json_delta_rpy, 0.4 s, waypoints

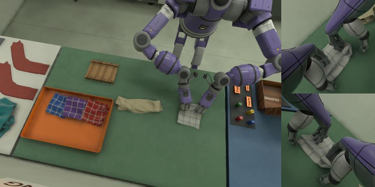R 534 -43 20, 9 4 -100, 93 36 10, 52, tips 15 13 124, 21 80 125, 4 81 126, -12 81 122. L 533 49 22, 9 -3 -100, -93 36 -9, 52, tips 15 -13 124, 21 -80 125, 4 -80 125, -13 -81 121. Base. Camera 905 -272 971, -37 -5 -93, -19 98 2

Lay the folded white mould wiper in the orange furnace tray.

{"right": {"position": {"x": 0.5, "y": -0.3, "z": -6.0}, "grip": 0.55, "thumb": {"thumb_x": 0.1, "thumb_y": -0.2, "thumb_z": 0.0}, "index": {"index_x": 0.0, "index_y": 0.2, "index_z": 0.0}, "ring": {"ring_x": 0.0, "ring_y": 0.2, "ring_z": 0.0}}, "left": {"position": {"x": 1.0, "y": -0.2, "z": -4.8}, "grip": 0.55, "thumb": {"thumb_x": 0.1, "thumb_y": 0.2, "thumb_z": 0.0}, "index": {"index_x": 0.0, "index_y": -0.2, "index_z": 0.0}, "middle": {"middle_x": 0.0, "middle_y": -0.4, "middle_z": -0.1}, "ring": {"ring_x": 0.0, "ring_y": -0.2, "ring_z": 0.0}}, "base": {"forward": 0.0, "left": -0.2, "turn_left": 0.0}}
